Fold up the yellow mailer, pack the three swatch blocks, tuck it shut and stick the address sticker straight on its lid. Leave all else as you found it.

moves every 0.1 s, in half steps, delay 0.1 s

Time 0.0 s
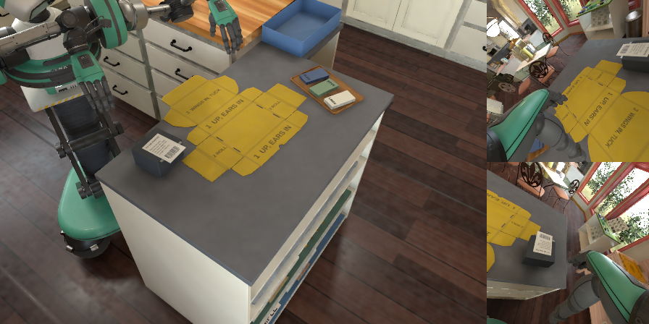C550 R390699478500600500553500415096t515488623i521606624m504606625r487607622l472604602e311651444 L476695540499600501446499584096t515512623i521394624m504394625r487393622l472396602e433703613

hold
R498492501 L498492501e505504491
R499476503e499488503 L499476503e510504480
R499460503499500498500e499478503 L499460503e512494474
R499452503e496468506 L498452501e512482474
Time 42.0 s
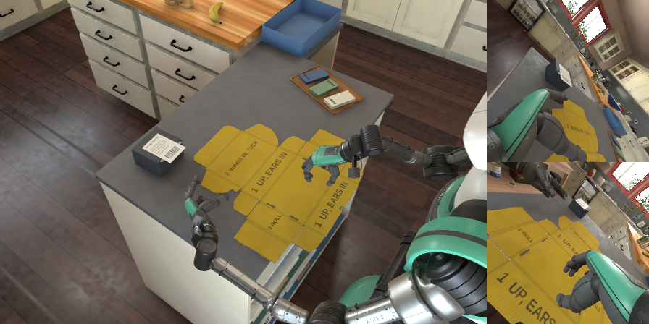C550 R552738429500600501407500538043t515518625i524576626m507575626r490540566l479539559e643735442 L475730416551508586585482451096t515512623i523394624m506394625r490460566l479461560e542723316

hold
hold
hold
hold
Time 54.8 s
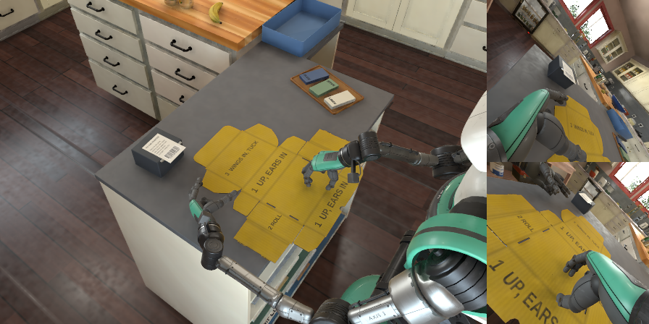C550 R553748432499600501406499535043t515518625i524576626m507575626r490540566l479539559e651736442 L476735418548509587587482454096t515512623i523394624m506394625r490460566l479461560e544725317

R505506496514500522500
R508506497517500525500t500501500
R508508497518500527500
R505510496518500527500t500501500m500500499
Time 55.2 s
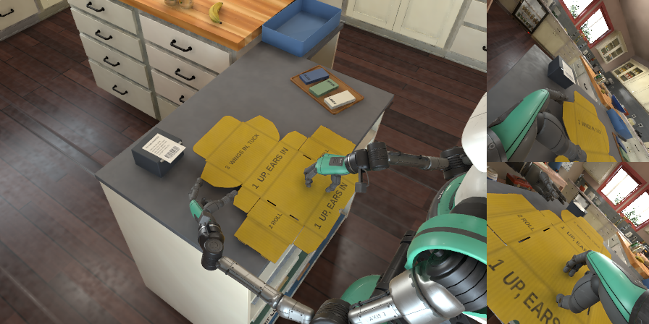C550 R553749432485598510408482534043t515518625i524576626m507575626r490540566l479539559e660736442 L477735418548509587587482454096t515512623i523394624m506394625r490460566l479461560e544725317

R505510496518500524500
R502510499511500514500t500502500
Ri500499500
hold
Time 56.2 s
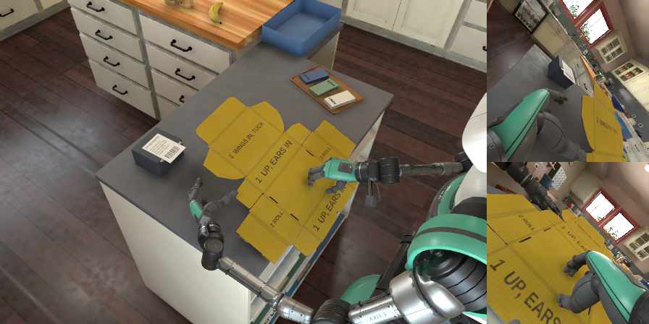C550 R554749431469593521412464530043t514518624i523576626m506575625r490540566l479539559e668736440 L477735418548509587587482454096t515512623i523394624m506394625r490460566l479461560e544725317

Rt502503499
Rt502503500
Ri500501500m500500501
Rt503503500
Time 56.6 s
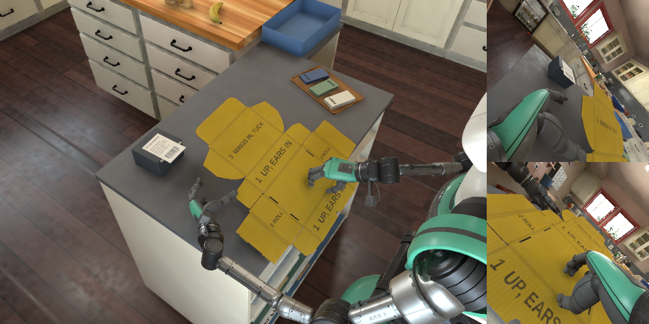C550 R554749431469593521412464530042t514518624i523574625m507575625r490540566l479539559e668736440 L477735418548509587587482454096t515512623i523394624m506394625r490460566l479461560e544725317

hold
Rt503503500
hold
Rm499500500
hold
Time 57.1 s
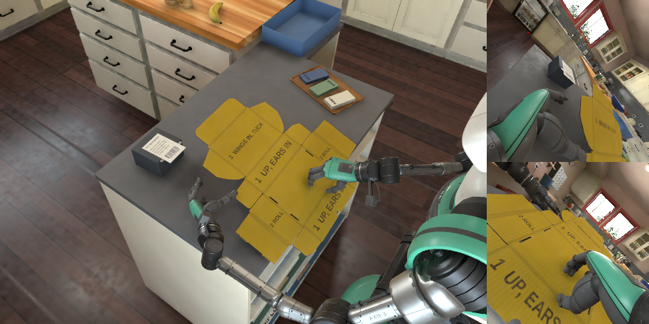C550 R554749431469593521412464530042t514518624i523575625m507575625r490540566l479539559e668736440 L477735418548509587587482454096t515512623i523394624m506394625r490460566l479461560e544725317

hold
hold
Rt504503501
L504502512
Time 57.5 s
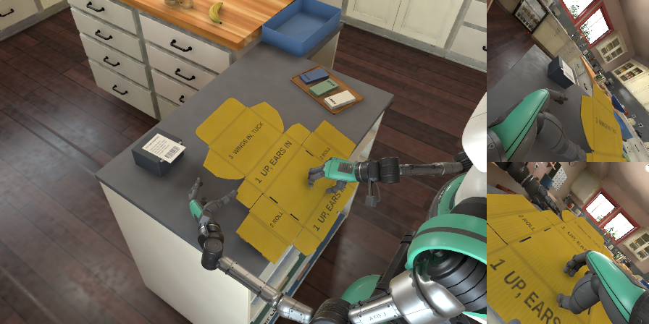C550 R554749431469593521412464530042t514518624i523575625m506575625r490540566l479539559e668736440 L477735418548509587587482454096t515512623i523394624m506394625r490460566l479461560e544725317

Rm500501501 L519502531
L528502546
L531502550
Rt504503500 L531500550
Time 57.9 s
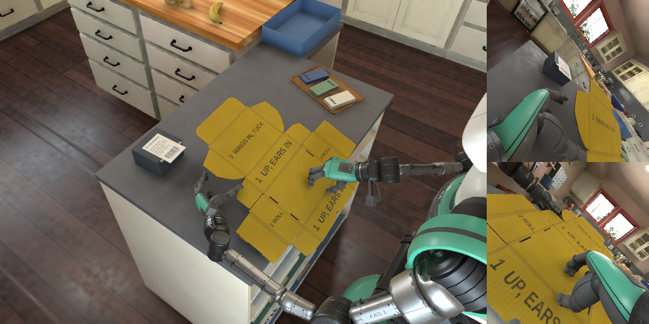C550 R554749431469593521412464530042t515518625i523575625m506575626r490540566l479539559e668736440 L481735425548509587587482454096t515512623i523394624m506394625r490460566l479461560e545726319

L531502550
L525492536
Rm501501500 L517480515
R494510505496502495500 L508476497
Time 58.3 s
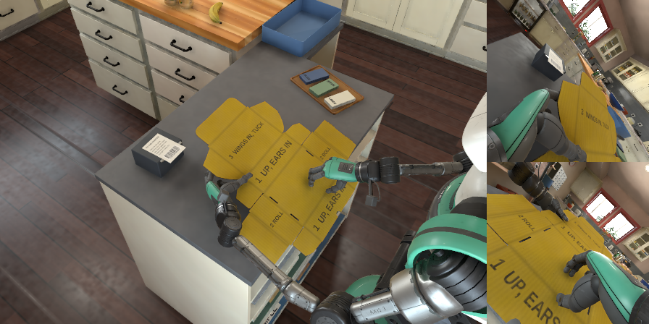C550 R554749431469593521412464530042t515518625i523575625m506575626r490540566l479539559e668736440 L488734434548509587587483454096t515512623i523394624m506394625r490460566l479461560e547728323

R492510506491502485500t504503499 L504482492501504502500
R490512507486502475500t503501499i500502500m500504500 L504488492502506503500
R492512506485502471500 L504490492502506503500
R495514504483502468500t501496500i501505501m500507501 L504490492502508503500i501500500
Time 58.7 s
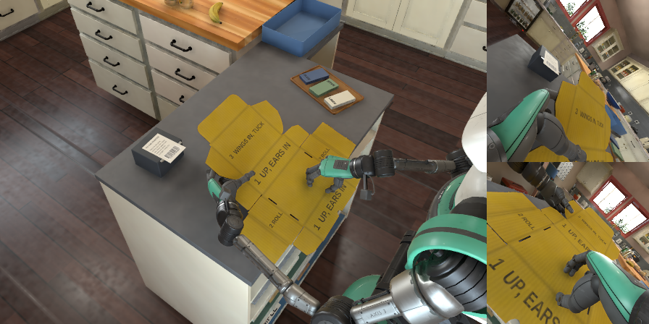C550 R554749432481597514408478533041t517519624i523575625m507575624r490540566l479539559e663736441 L489730432550509586586484452096t515512623i523394624m506394625r490460566l479461560e547727320

R498516504483502468500t499495500i501506501m500508501 L504490492502508503500
R498518504484500469500t498493500i501508501m500510501e451496505 L504488492501506504500
R500520503484500469500t497495500i501509501m499509501e455494504 L504488492500506503500
R501520502485500471500t498495500i501510501m499509501 L505490494501506502500i501501500
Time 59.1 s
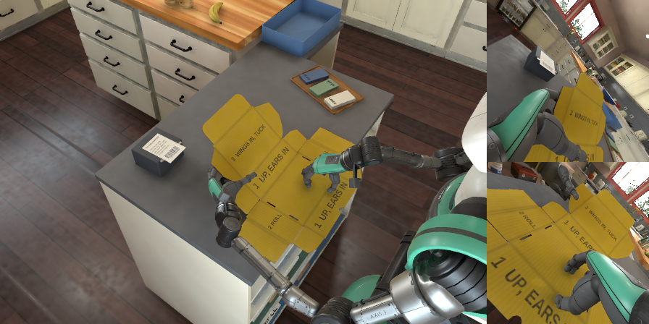C550 R554750432501600503406500535052t517513624i523579625m507582625r490540566l479539559e652736441 L491728430554509584584487447096t515512623i523394624m506394625r490460566l479461560e546727319

R503518498486500473500t499496500i501511501m499508501 L506488495502506503500
R506522498490500477500t500496500i501512500m500509501 L518480484499506508500
R508524497495498486500t500495500i502514500m500510501 L537460469495504516500e499494440
R512526496498498494500i502514499 L551452458491502522500r500500499e504488416
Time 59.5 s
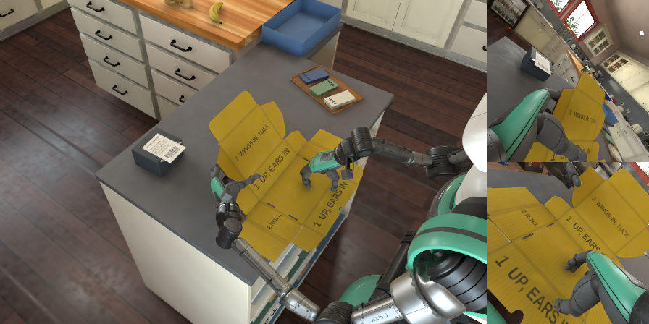C550 R554749432512599496407513535062t515508624i523583625m506587624r490540566l479539559e645735441 L494724427557512581582490444096t515512623i524393624m506394625r490460566l479461560e546727317

R514526495499500496500t500495500i502517499m500512501 L561456451491502525500e507482411
R510526497499500496500i502515499m500509501 L564464448487502523500e509474410
R508524497499500496500t500494500i502518498m500510501 L565472447483502518500i500502500
R509524498501500494500t500496500m500507502 L569482449484502512500i500504501
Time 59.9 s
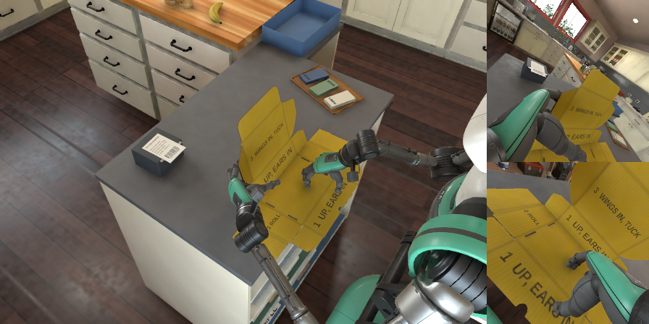C550 R556749431508600497407509535076t515503624i523593625m506596624r490540566l479539559e649736441 L508715415554528579583499444096t515512623i524394624m506394625r490460566l479461560e547723297

R509522498499500496500t500494500i501511498m501510502 L571492451487502510500i500506502
R510522497498500497500t500495500i499497501m501510502 L570500453492502506500i500508503
R512522496t500494500i499494502m501512501 L570510456i500509503
R510520497498500494500t500496500i499495502m501512501 L564518458i500506501
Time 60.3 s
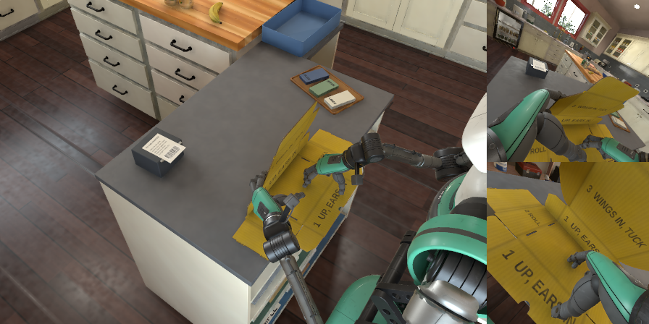C550 R558749430504600499406504535091t515496624i524604624m506600624r490540566l479539559e652736441 L523714404552538577583500444096t515512623i524398625m506394625r490460566l479461560e552714279

R509520498499500496500t500496500i500500501m501512501 L559526462
R509520498498500497500t500496500i500502500m501511501 L553534464
R509520498498500497500t500496499i500503499m500508500 L550540467i500505501
R507518500m500505500 L529526482i499505502
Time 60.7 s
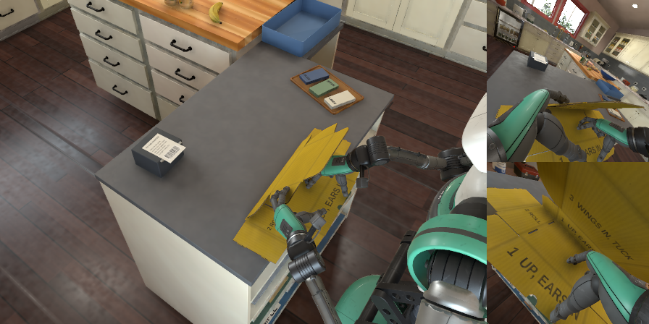C550 R559750430501600501406501535096t515490624i524604625m507612625r490540566l479539559e656737441 L536720395552537577583500444096t515512623i524403626m506393625r490460566l479461560e564711268

Rm500502500 L494496505i500495500
Ri500502499m500499501 L467478523i500492498m500502501
R497514502497500492500i500503499m500497502 L459476529i500490497
Rm500496502 L459478529i500494498
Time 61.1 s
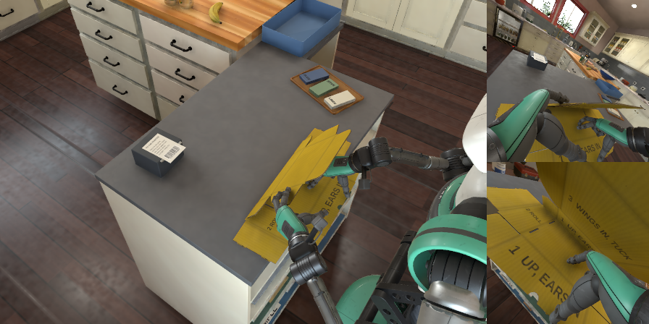C550 R560750429500600501406500535096t515488623i524603625m507614624r490540566l479539559e658737441 L535719396553537576582500443096t515512623i524399626m506393625r490460566l479461560e565711267

Rm500495502 L461480528
Rm500494502 L458484527
Ri500499500m500493502 L458488527
Ri500499500m500492502 L458492530
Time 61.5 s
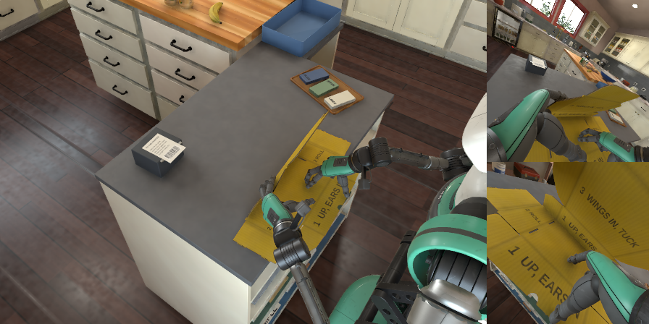C550 R560750429500600502406499535096t515488623i524607624m507613625r490540566l479539559e658737441 L526715402553537576582500443096t515512623i524394624m506393625r490460566l479461560e556712274

Rm500491502 L458494530m500501500
Rm500490502 L458496530502500499500
Rm500489502 L458500530503500498500
Rm499488502 L458504530506498495500m500499500
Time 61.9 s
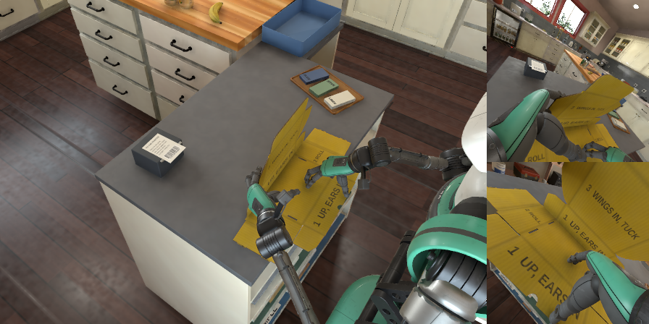C550 R560750430500600502406499535096t515488623i524606624m507612624r490540566l479539559e658737441 L517714408554536576582500443096t515512623i524394624m506394625r490460566l479461560e550715282

Rm499487502 L459508532510498493500
Rm499486503 L460510533510500493500r500500501
Rm500487503 L460514533511500491500
L470514526510498493500i500502501
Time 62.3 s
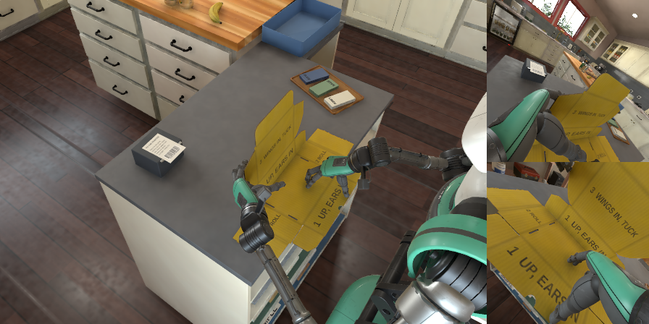C550 R560750430500600502406499535096t515488623i524606624m505608624r490540566l479539559e658737441 L508715415555529578582499443096t515512623i524393623m506394626r490461565l479461560e547720293

L487510515i500503501
Lr499498502
Rm501492503 L501500502501500502500i500503501
hold
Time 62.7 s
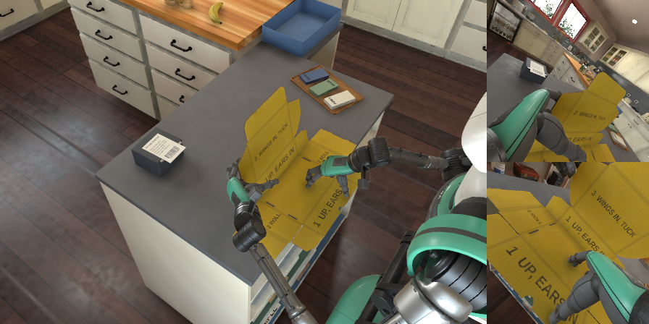C550 R559750430500600502406499535096t515488623i524606624m505605625r490540566l479539559e658737441 L505716417555525580582499443096t515512623i524395624m506394625r490460566l479461560e547722298

Rm502492503
Rm502493502 L500500503i500502500
Li500503501
R503512498m502494502 L494500492
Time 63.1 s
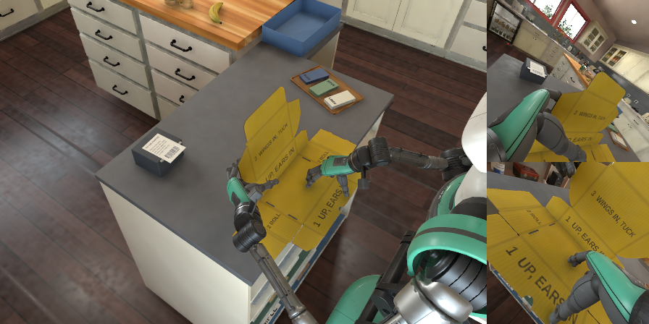C550 R559750430500600502406499535096t515488623i524606624m506605625r490540566l479539559e658737441 L505716417555525580582500443096t515512623i524396625m506394625r490459567l478461560e547723298

R503494498 L474498460i500503501
R500482500497494492500 L457502427i500501500r501500499
R490482507499482496500m500498501 L460508409502500499500i500497499
R486490511504470499500m499505498 L488514409503498498500i500496499r500501499
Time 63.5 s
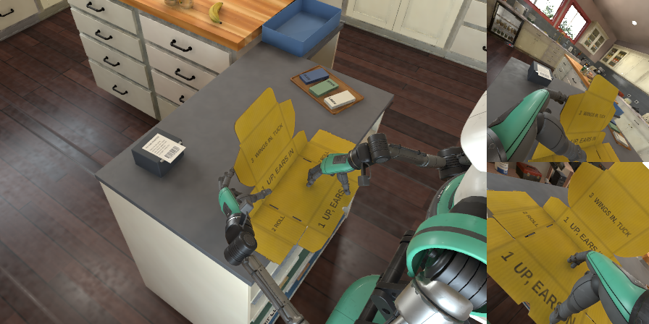C550 R559748430502600501405502532096t515488623i524606624m508599627r490540566l479539559e656736441 L499717407555525580583500444096t515512623i524398625m506394625r490459567l478461560e548722294

R483494513506466501500m499507498 L529524420503496498500
R484496515504466502500 L560532431504494499500i500499500
R484498515504466502500 L574534435506494498500
R484498515505466504500 L577536436506494495500
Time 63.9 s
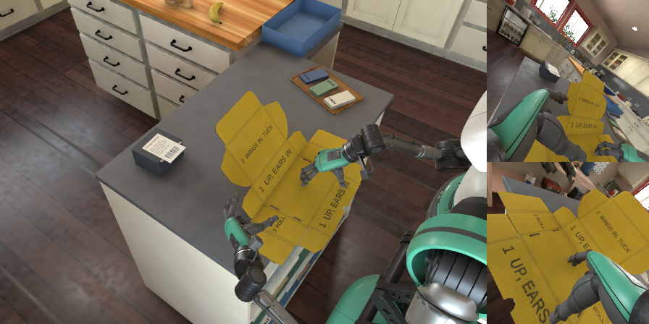C550 R556747433501600505400501507096t515488623i524606624m507606626r490540566l479539559e654733447 L506722390552522583585500447096t515512623i524394624m506394625r490460566l478461560e560722282

R481498515505466504500 L575536437506494495500e609506461
R481498515505466504500 L576536439508494497500e614502470
R484498515505466504500 L578536440508494497500
R484498515507466502500 L579536439505494496500
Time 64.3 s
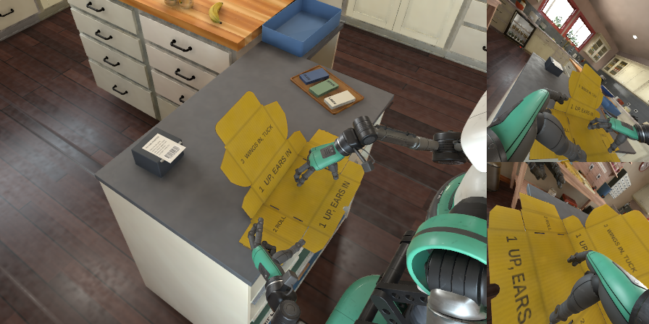C550 R551746436498600509402499481096t515488623i524606624m507606626r490540566l479539559e653730452 L522729376547516587588500452096t515512623i524394624m506394625r490460566l478461560e584724273

R482496516506466501500 L578536437505494496500
R484498515504466502500 L576538439508496497500
R483498513505466504500 L573546444509500495500
R481498515505466504500 L564556456508506494500
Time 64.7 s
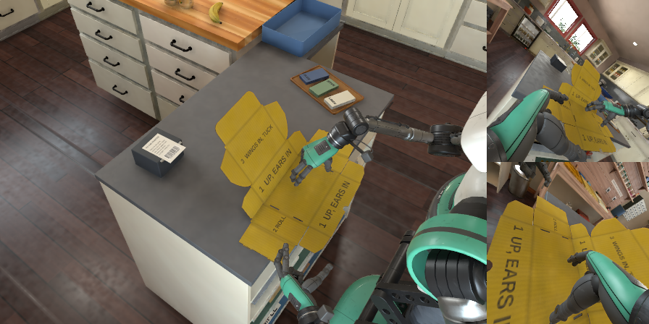C550 R548746440493599512410499456096t515488623i524606624m507606626r490540566l479539559e650726457 L538737363544511589590500456096t515512623i524394624m506394625r490460566l478461560e611721273

R482498516505466504500 L546574477511516491500
R485504514504472502500 L530586500514526492500e463532518
R490516507503484500500 L523582523514528492500e443540521
R494526502 L526566543510524493500
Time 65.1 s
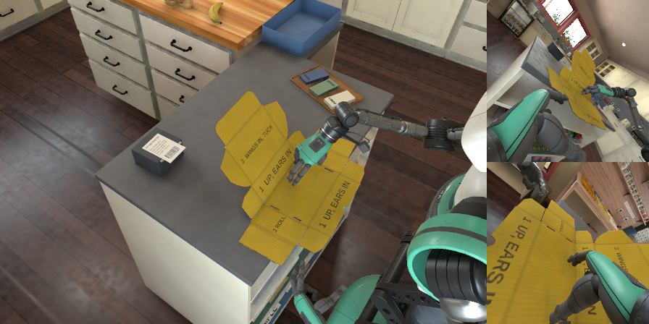C550 R544746443489598514422500437096t515488623i524606624m507606625r490540566l479539559e646723460 L548753359555500583583500445096t515512623i524394624m506394625r490460566l478461560e615723277

R500530500 L540534565503514498500
R503526500 L554508580
R503524500 L560496585
R503530500 L558496584500500500500e522504516
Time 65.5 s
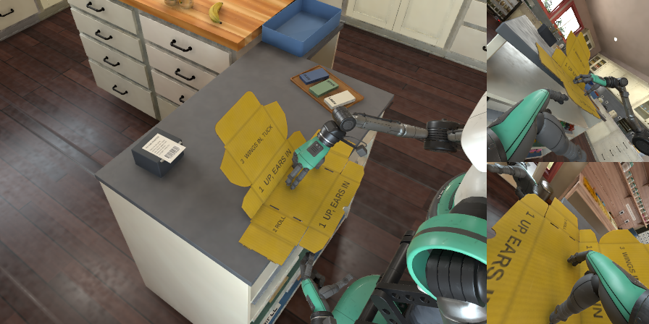C550 R543750443487598514423499436096t514488623i524606624m506607625r490540566l479539559e646724459 L558759373562496578578500438096t515512623i524394624m506394625r490460566l478461560e611729283

R501530502t501500500 L553498585e506502505
R502530503 L545498574e505502506
Rt503501501 L523498543
L505500514
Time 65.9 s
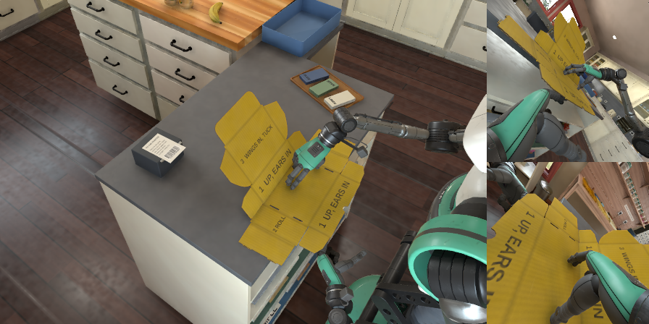C550 R543751443486598514423498436096t513487622i523605624m506606625r490540566l479539559e647724458 L569758390563496578578500437096t515512623i524394624m506394625r490460566l478461560e614730286

hold
Rt504502501
Ri501499500m502501501
Ri501497501
Rt504502501i500495501 L495500504
Rt504502501i500493502
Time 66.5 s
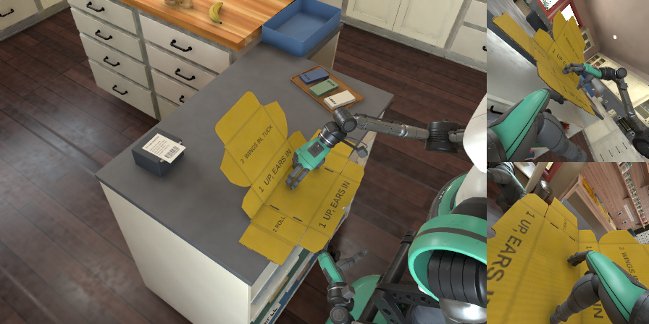C550 R543751443486598514423498436096t514487623i524606624m506606625r490540566l479539559e647724458 L569758390562496578578500438096t515512623i524394624m506394625r490460566l478461560e615730286

Rt505503501i500492502
Rm501502501
Ri500490503
Rt505504502i500489503
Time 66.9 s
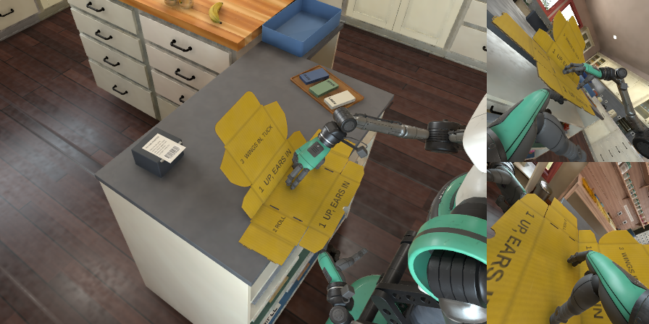C550 R543750443486598514423498436096t514486622i524605624m506605625r490540566l479539559e647724458 L569758390562496578578500438096t515512623i524394624m506394625r490460566l478461560e615730287

Rt505505502i499488503
Ri499487503m502503501
Rt506505502
Rt506506502i500488503m502504501
hold
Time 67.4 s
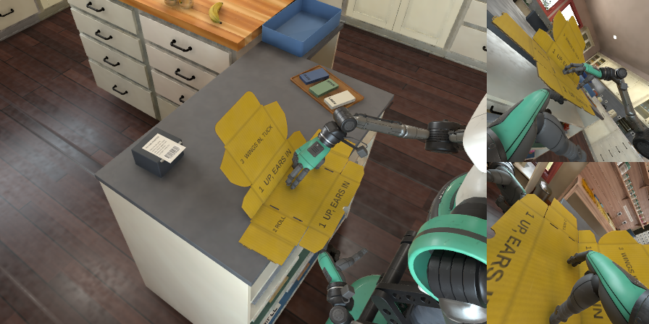C550 R543750443485598513423497436096t514486622i523603625m506605626r490540566l479539559e647724458 L569758390562496578578500438096t515512623i524394624m506394625r490460566l478461560e615730286

hold
Rm501505499
Rt506506502
hold
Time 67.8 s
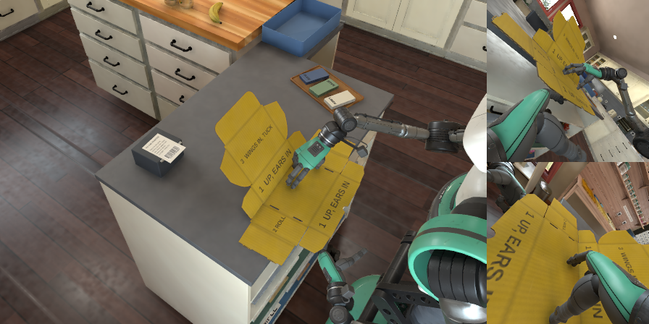C550 R543750443485598513423497436096t515487623i523602625m507606626r490540566l479539559e647724458 L569758390562496578578500438096t515512623i524394624m506394625r490460566l478461560e615730287

Rt506507502m499499499 L507494502500496500500e507492490
Rm499497500 L520486503500492500500e521482484
Rm499497500 L520476503
Rt506508503 L507468502500502500500
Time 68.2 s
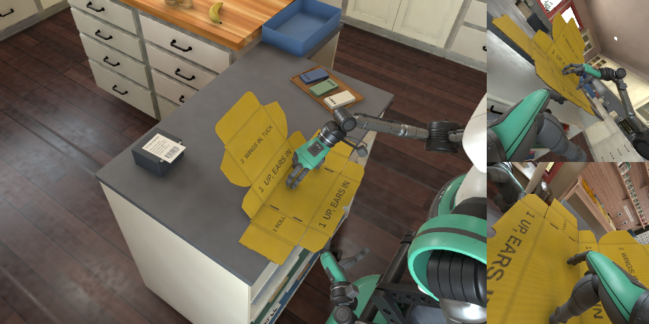C550 R543750443486598513423497436096t515486622i523602625m507608625r490540566l479539559e647724459 L571757390560496580580500440096t515512623i524394624m506394625r490460566l478461560e617728285

L494464502495506504500
Ri501490502 L488460504489508509500
L488464504486508511500
L489474506490504510500
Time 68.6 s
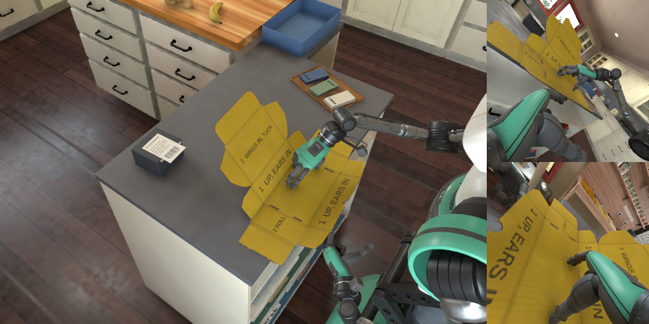C550 R543750443486598513423497436096t515487623i523602625m506607625r490540566l479539559e647724459 L571750390562501578578499438096t515512623i521394624m506394625r490460566l478461560e614725279

Rt506508502 L488480507492502509500i504500500
Rt506508503i502490502 L486480505493504508500i505500500
L485482507493504508500i505499500
Rt506509503 L485482509492504509500i503498499
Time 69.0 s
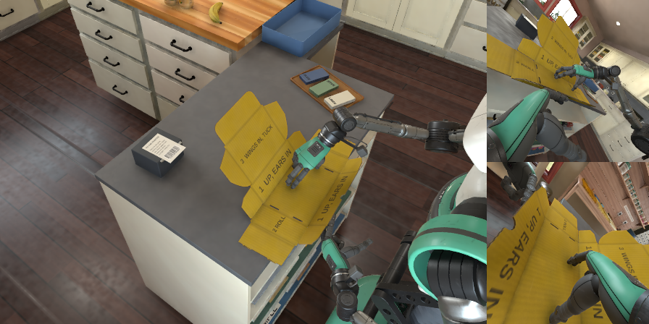C550 R543750443486598513423498436096t515487623i523602625m506607625r490540566l479539559e647724459 L570745390565511576576499435096t515512623i524396625m505394626r490460566l478461560e608724275

L485482509493504510500
L485482509493504510500i499498499m503499499
L483486511492502509500i498497499m504498499
L483486511490502510500m504497499
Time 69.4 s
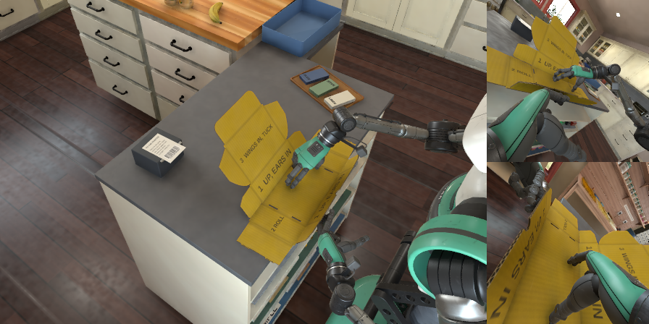C550 R543750443486598513423498437096t516488623i522603625m506607625r490540566l479539559e647724459 L567742392566519573574499433096t515512623i526398625m504396626r490460566l478461560e601723272

Ri503488502 L483488511489502511500m504496499
Ri503488503 L481488512490500513500
L481490512491500512500m503496498
Ri504488503 L479490511490500510500m502496498e459494496
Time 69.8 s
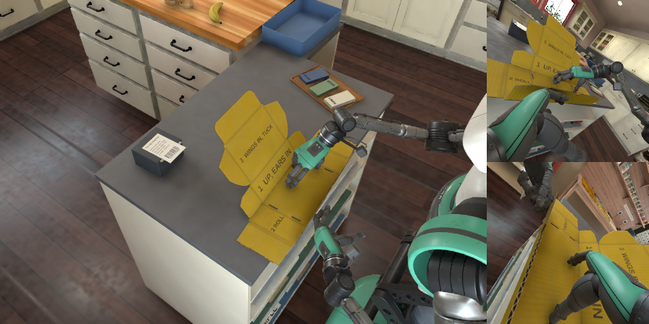C550 R543750443486598514423498437096t516488623i522603625m506607625r490540566l479539559e647724459 L565740393565529571574499433096t515512623i524396625m507395626r490460566l478461560e593722270

L479492511490500510500m501496498
Rt505507502 L479492511489500511500m500496499
L480494513489500511500m500496499
L480498513489500509500
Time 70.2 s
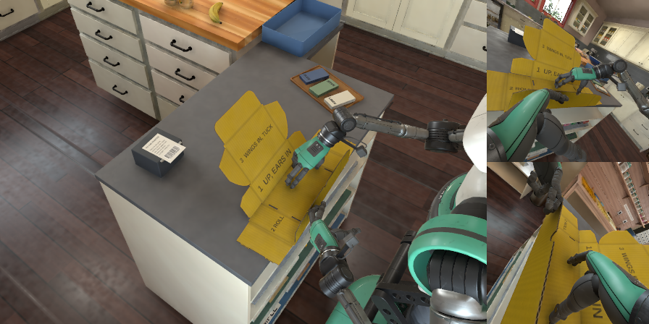C550 R543750443486598514422498437096t516488623i523603625m506607625r490540566l479539559e647724459 L561738395562538568574500433096t515512623i524396625m508394625r490460566l478461560e585721270

L480500513489500509500m500497499
Rt504507502 L480500513489500509500m499497499
L477500513489500509500
Ri504488502 L477502513490500510500m499496499
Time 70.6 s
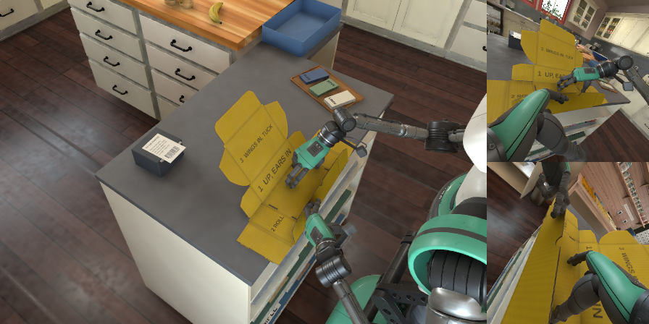C550 R543750443487598514422498437096t516488623i523603625m506607625r490540566l479539559e646724459 L558737397559548565574500433096t515512623i524396625m508394625r490460566l478461560e580723272

L480504513489500511500
L480506513487498510500m499496500
Ri504487503 L475508514489498509500
L474514515492500506500
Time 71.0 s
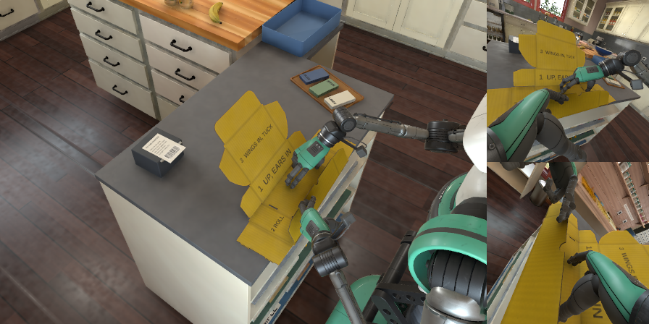C550 R543750443486598514422498437096t516487623i523603625m506607625r490540566l479539559e646724458 L554737399555557561574500433096t515512623i524396625m507394625r490460566l478461560e576725276

L486510508m499495499
Rt504508502i505488503 L503500498500500497500
L513496490507498492500
Rt503508502 L517500487511498489500m499495499
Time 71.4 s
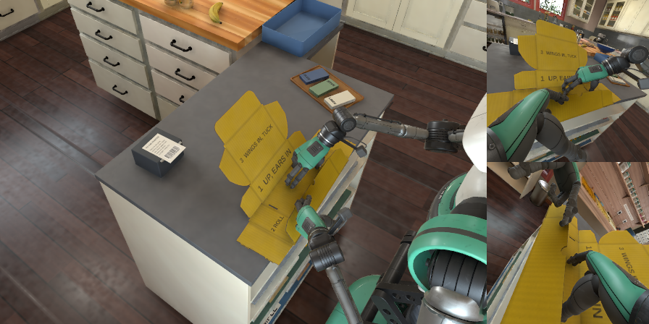C550 R543750443486598514422498437096t516487623i523602625m506607625r490540566l479539559e646724458 L553738400554560559574500432096t515512623i524396625m507394626r490460566l478461560e574725277

L519504485513500487500
L520506487513502485500
L520508487513502485500m498500499
L520510487513500485500
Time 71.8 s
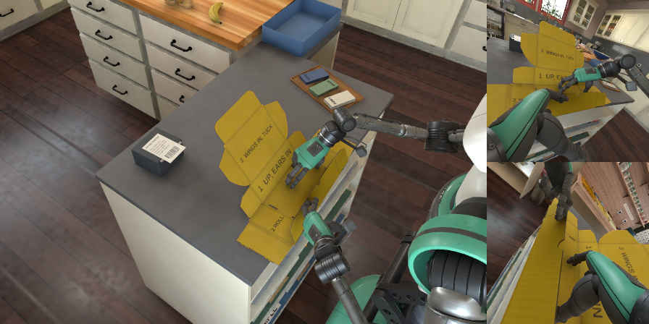C550 R543750443487598514422498437096t516488623i524603625m506607625r490540566l479539559e646724458 L558737397559548565574500433096t515512623i524396625m507390625r490460566l478461560e580722272

Rt502507501 L520512487515500486500m499501500
L519514488515500486500
Rt502506501i504488502 L517516489513500485500
L517516489513500485500m500501500
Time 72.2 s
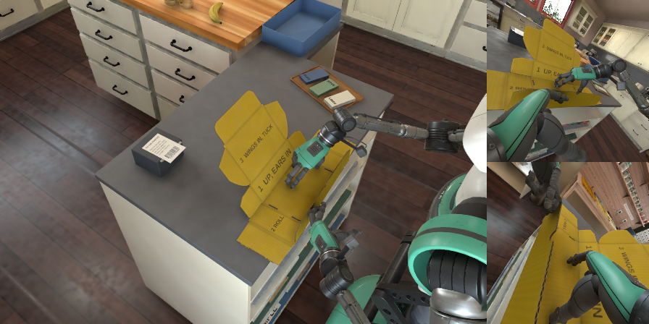C550 R543750443487598514422498437096t516488623i524603625m506607625r490540566l479539559e646724458 L563739394563535570574500433096t515512623i524396625m505392625r490460566l478461560e586720268

Rt502505501 L512512493510500490500
hold
Rt502504500i503487503 L498502501502500499500
L497502502m501501500
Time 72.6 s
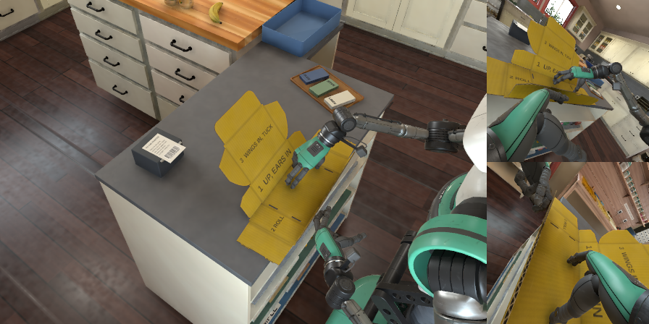C550 R543750443487598514422499437096t515488623i524603625m506607625r490540566l479539559e646724459 L566740392565525572574500433096t515512623i524396625m505393625r490460566l478461560e593720269

hold
Rt502505501i503488503 Lm501501501
hold
hold
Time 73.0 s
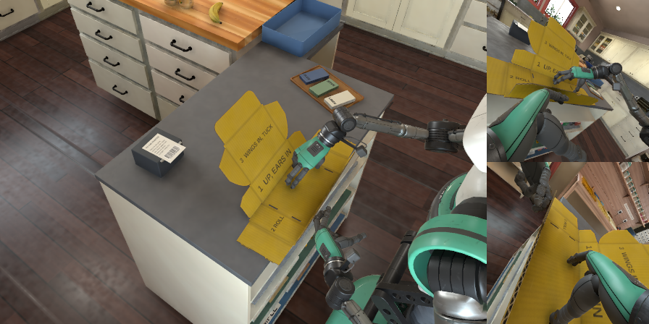C550 R543750443487598514422498437096t515487622i524603625m506607625r490540566l479539559e646724459 L566741392565524572574500433096t515512623i524396625m506394625r490460566l478461560e593721269

R504518499 L501494482
R504494499 L506486452m500499500
R513484487500492493500 L510480431
R525488470495482491500t499500501 L514476423
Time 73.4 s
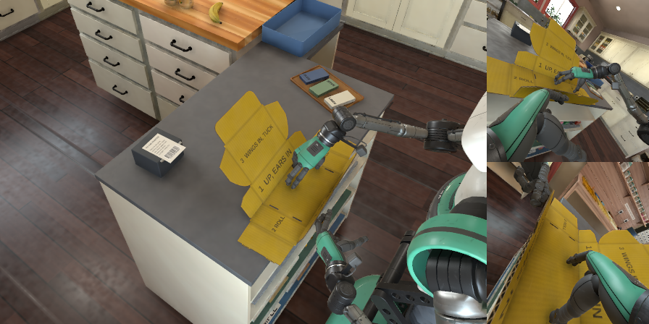C550 R543750443488598513423499437096t517491623i526598626m506607625r490540566l479539559e646724459 L566739388565525572574500433096t515512623i524396625m507394626r490460566l478461560e597717266

R531494458491476489500t499497501i498508498 L497478424495502504500m500500499
R531500456490476487500t498497500i497513497 L465486428489504511500
R529502455490476487500t499498499i497512497 L442490431482504516500
R527502454489476489500 L436492430481504517500e500494497
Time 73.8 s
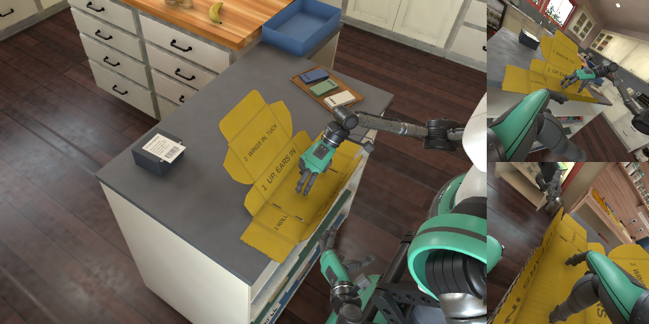C550 R550748435494600507433501426096t516489623i525600626m506607625r490540566l479539559e646723459 L564735371564531570574500433096t515512623i524396625m507394625r490460566l478461560e606706260

R527500459491484492500t500499500 L436490433481504517500e507518512
R525500470496498495500 L436492436481504517500e490516507
R523500477499508498500 L434498460479506519500
R521500479500512500500 L432508497480510520500
